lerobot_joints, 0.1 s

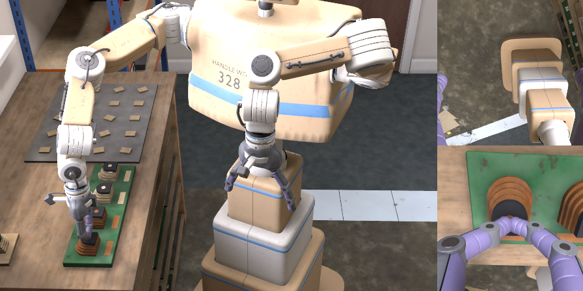R joints 91 20 -119 58 -65 15 -73, 486 -291 872, -1 0 -100, -91 -41 1, 0, tips 0 -6 144, 0 5 145. L joints 130 11 -118 88 -72 40 -107, 413 162 1122, 0 0 -100, 0 -100 0, 126, tips 0 75 146, 0 -74 147. Torso joints 552. Base. Camera 1316 557 2022, -69 -38 -61, -46 89 -3
{"right_j1.pos": 90.7, "right_j2.pos": 20.1, "right_j3.pos": -119.4, "right_j4.pos": 57.8, "right_j5.pos": -64.8, "right_j6.pos": 15.2, "right_j7.pos": -73.1, "right_grip.pos": 0, "right_thumb_x.pos": 0.0, "right_thumb_y.pos": -5.6, "right_thumb_z.pos": 143.6, "right_index_x.pos": 0.0, "right_index_y.pos": 4.9, "right_index_z.pos": 144.9, "left_j1.pos": 130.4, "left_j2.pos": 11.2, "left_j3.pos": -118.4, "left_j4.pos": 87.8, "left_j5.pos": -72.4, "left_j6.pos": 39.7, "left_j7.pos": -107.1, "left_grip.pos": 100, "left_thumb_x.pos": 0.0, "left_thumb_y.pos": 74.6, "left_thumb_z.pos": 146.0, "left_index_x.pos": 0.0, "left_index_y.pos": -74.0, "left_index_z.pos": 146.6, "t1.pos": 551.7, "forward.pos": 0.0, "left.pos": 0.0, "turn_left.pos": 0.0}

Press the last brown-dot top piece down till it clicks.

{"right_j1.pos": 91.2, "right_j2.pos": 20.6, "right_j3.pos": -119.0, "right_j4.pos": 59.1, "right_j5.pos": -65.0, "right_j6.pos": 14.5, "right_j7.pos": -72.7, "right_grip.pos": 32, "right_thumb_x.pos": 0.0, "right_thumb_y.pos": -30.3, "right_thumb_z.pos": 146.1, "right_index_x.pos": 0.0, "right_index_y.pos": 29.1, "right_index_z.pos": 146.3, "left_j1.pos": 130.7, "left_j2.pos": 11.5, "left_j3.pos": -118.0, "left_j4.pos": 88.5, "left_j5.pos": -72.5, "left_j6.pos": 39.5, "left_j7.pos": -106.7, "left_grip.pos": 100, "left_thumb_x.pos": 0.0, "left_thumb_y.pos": 74.6, "left_thumb_z.pos": 146.0, "left_index_x.pos": 0.0, "left_index_y.pos": -74.0, "left_index_z.pos": 146.6, "t1.pos": 551.7, "forward.pos": 0.2, "left.pos": 0.0, "turn_left.pos": 0.0}
